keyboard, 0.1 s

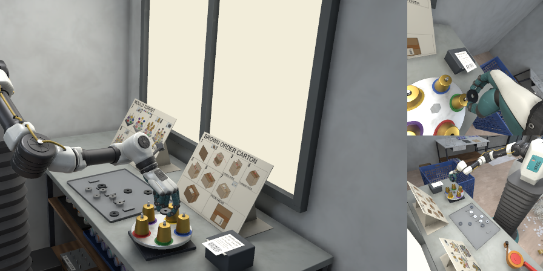R -77 663 1235, 0 100 0, 87 0 -49, 29, tips 15 25 124, 24 69 126, 6 68 126, -10 42 58, -21 41 52. Base. Camera 827, 2 31 95, 100 -7 0

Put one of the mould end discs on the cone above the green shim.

> f5 x15
